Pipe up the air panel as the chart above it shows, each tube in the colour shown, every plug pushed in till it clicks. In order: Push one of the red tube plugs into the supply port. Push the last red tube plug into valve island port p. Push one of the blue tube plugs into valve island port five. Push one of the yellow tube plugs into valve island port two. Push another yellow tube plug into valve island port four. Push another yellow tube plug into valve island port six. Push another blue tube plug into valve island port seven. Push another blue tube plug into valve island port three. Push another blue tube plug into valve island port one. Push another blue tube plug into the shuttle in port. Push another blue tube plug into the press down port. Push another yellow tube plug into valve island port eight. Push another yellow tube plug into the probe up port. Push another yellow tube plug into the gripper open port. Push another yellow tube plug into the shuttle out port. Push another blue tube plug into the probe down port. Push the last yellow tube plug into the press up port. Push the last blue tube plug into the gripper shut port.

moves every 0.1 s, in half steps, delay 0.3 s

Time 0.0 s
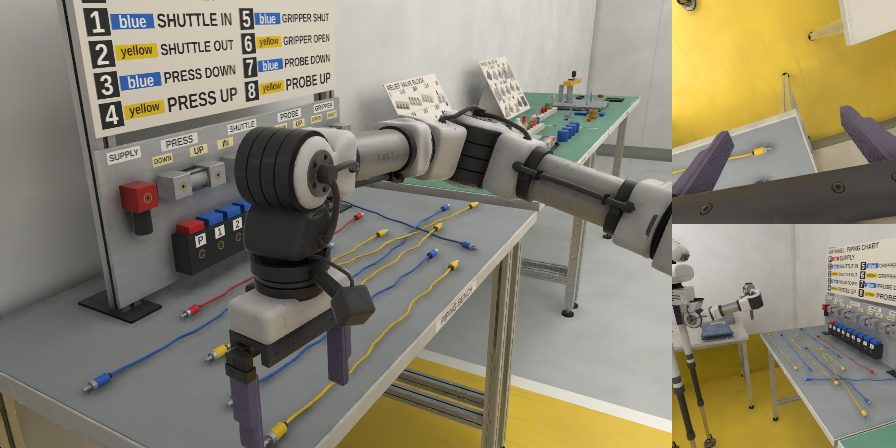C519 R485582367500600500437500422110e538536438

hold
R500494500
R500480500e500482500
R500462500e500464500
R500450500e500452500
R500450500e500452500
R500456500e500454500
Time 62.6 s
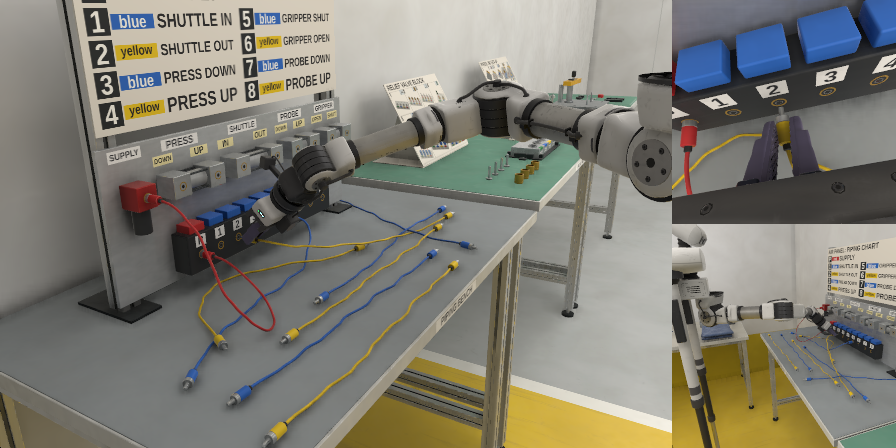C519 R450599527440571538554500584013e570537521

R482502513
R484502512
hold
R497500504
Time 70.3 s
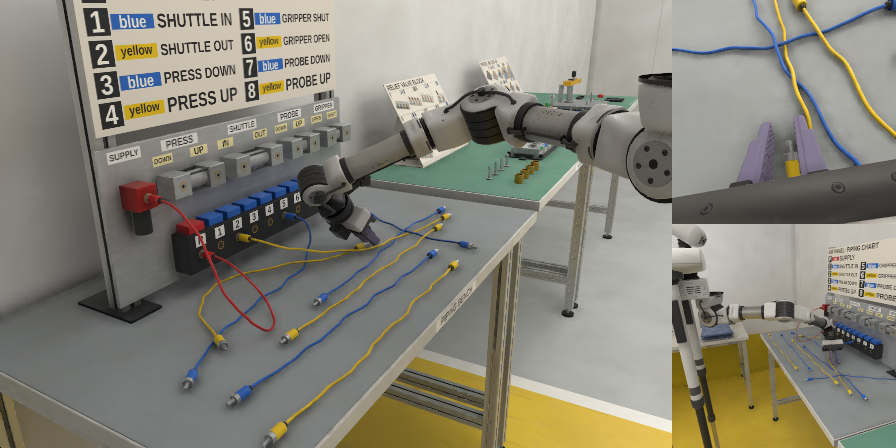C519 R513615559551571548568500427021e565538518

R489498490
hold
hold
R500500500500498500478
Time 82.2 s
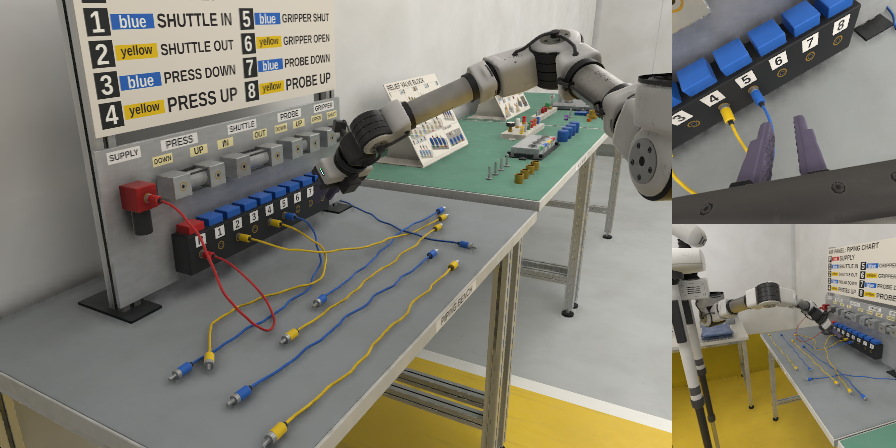C519 R491586554461570560584500555021e600517527

R576514531498540498500
R576516529498540498500
R576516531500540498500
R576518531500538500500
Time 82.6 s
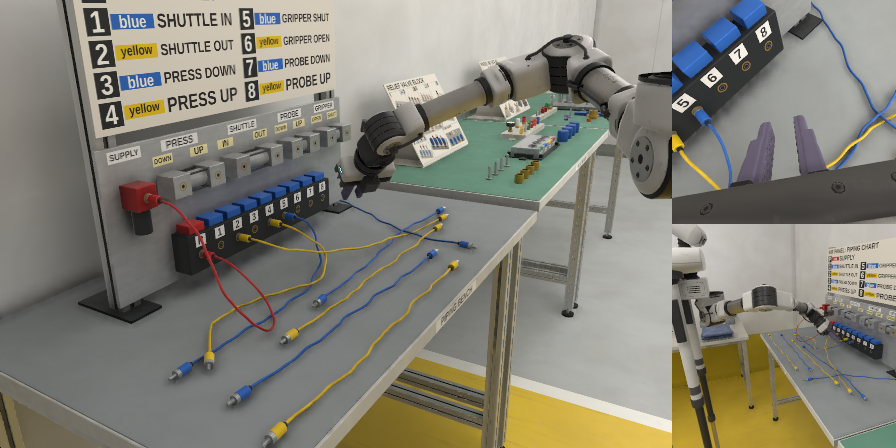C519 R507588561479570568596500529021e605518527

R576520531500538500500
R576522529500540500500e510508502
R576524529500540500500e510508502
R574526528500540500500
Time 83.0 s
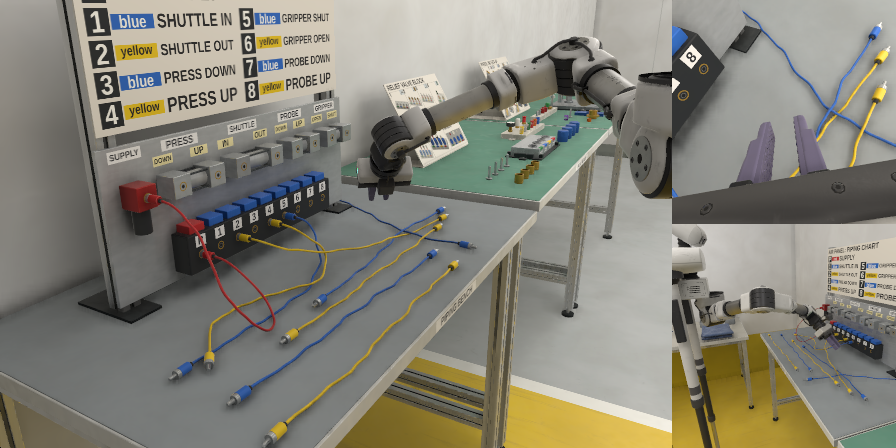C519 R524591568500571571600500499021e609519528

R575528526500540500500
R571530524500538498500
R567530523500538498500
R558532519500538500500
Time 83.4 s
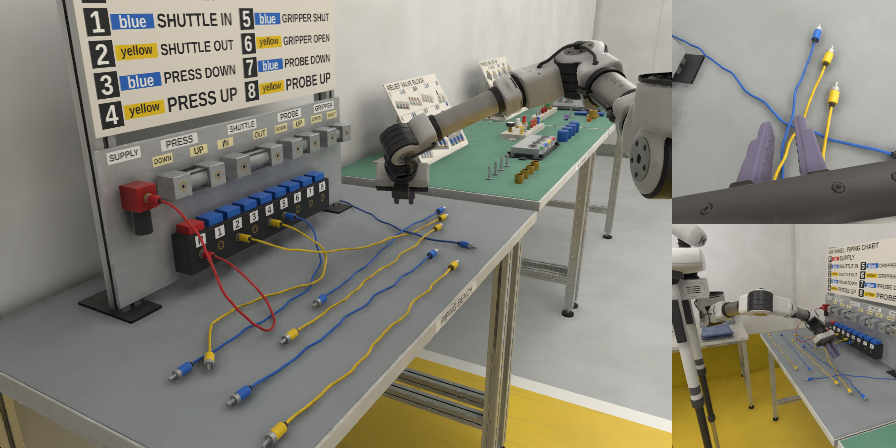C519 R538596573518571568597500475021e612522528

R548530516500536500500e491514503
R531532509500528500500e486510502
R515528505500518500500
R504520501
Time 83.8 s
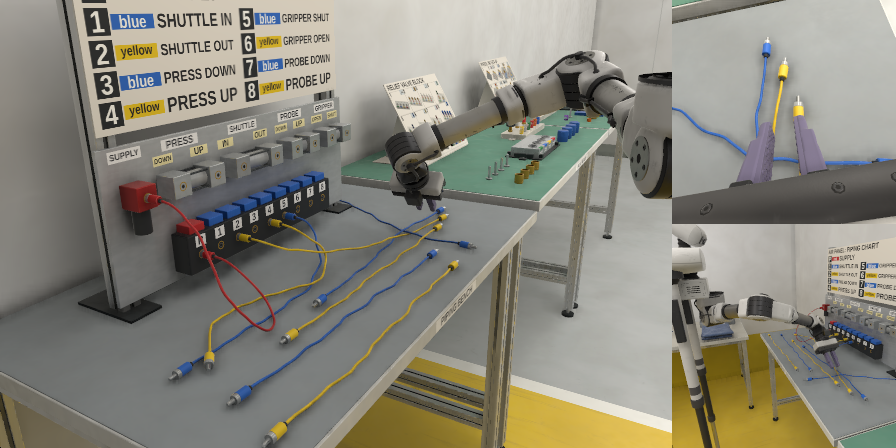C519 R551602577535571561586500450021e612526529

R500506500
R500500500500500500500
hold
hold
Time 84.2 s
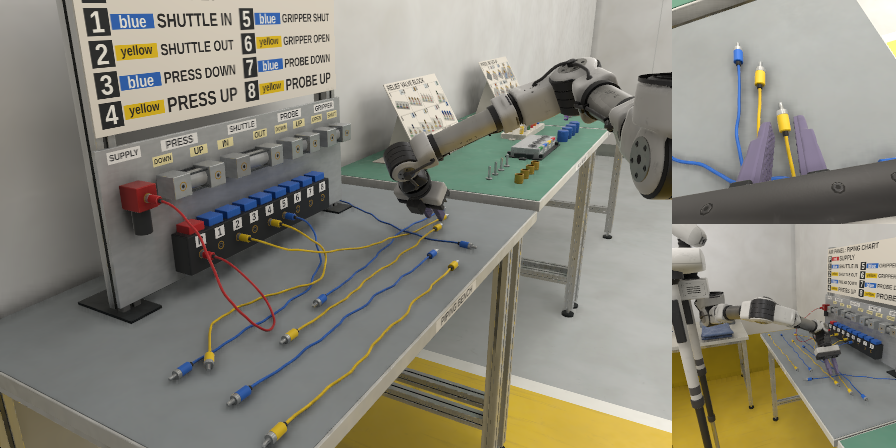C519 R554607578542571557580500440021e610528530

R505512509
R509522520
R512532524
R511532520
R506528511
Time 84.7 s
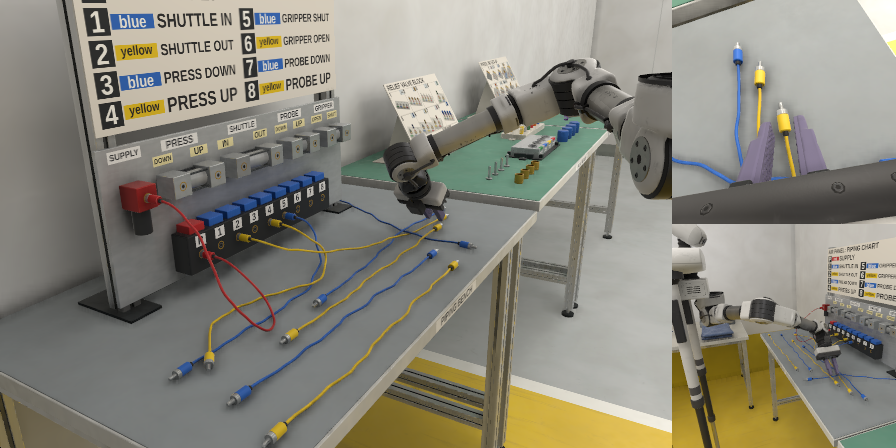C519 R555608579542571557580500440021e610530530

R502520502
R498512500
hold
hold
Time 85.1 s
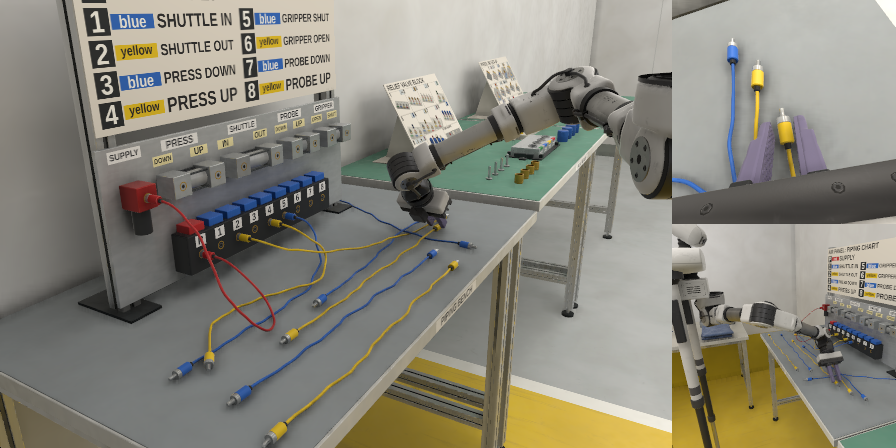C519 R556615582542571557580500440021e610533530

R502500500500500500478
hold
hold
hold
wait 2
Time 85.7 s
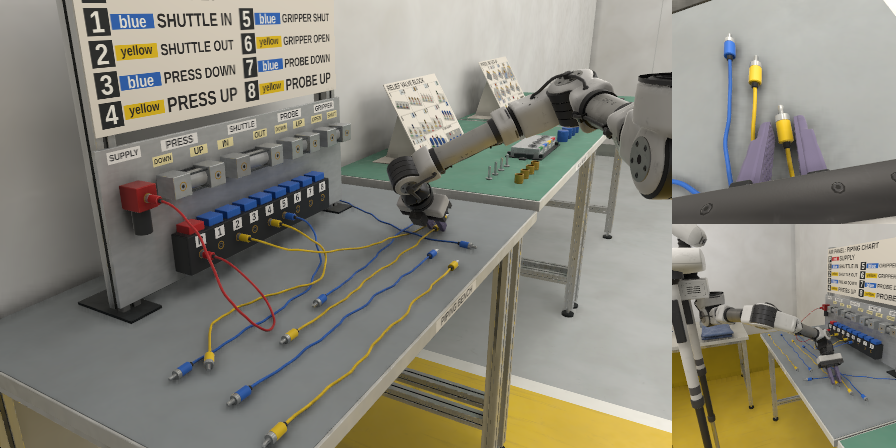C519 R556615583542571557580500440021e610533530

hold
hold
hold
hold
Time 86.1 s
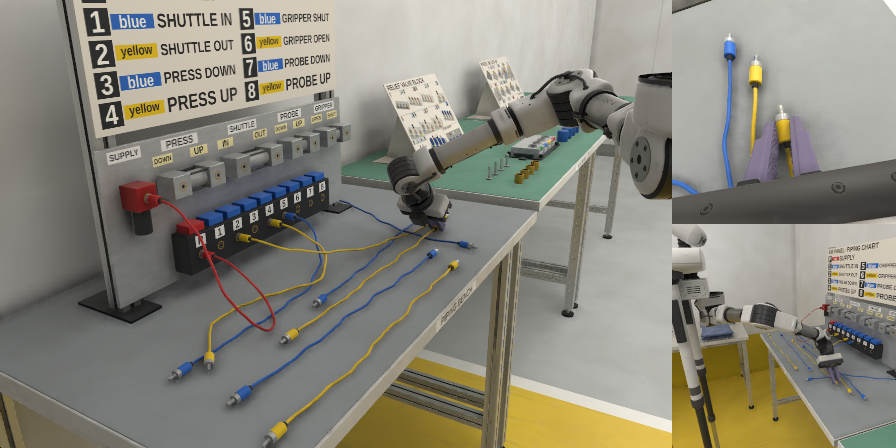C519 R556615583542571557580500440013e610533530

hold
hold
hold
hold
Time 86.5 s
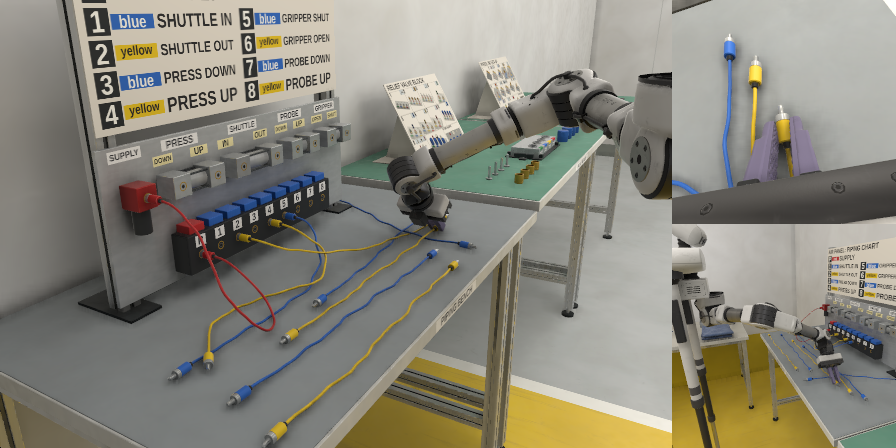C519 R556615583542571557580500440013e610533530

R498480500
R496460499500496500500
R483444493500486500500
R466442486500476500500
R450446482500468500500
R447458479500464500500
